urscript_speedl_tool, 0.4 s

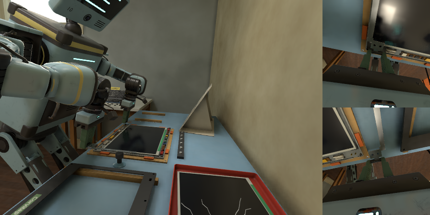R -256 257 588, -21 98 3, -13 0 -99, 29. L -191 269 953, -20 98 3, -13 1 -99, 29. Base. Camera 311, 1 19 98, 100 -5 0

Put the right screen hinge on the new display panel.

speedl(in_tool([0.042, -0.154, 0.011, 0.00, 0.00, 0.00]), a=5) # right
rq_move(255) # right
speedl(in_tool([0.000, 0.000, 0.000, 0.00, 0.00, 0.00]), a=5) # left
rq_move(254) # left
set_base([0.000, 0.000, 0.000])
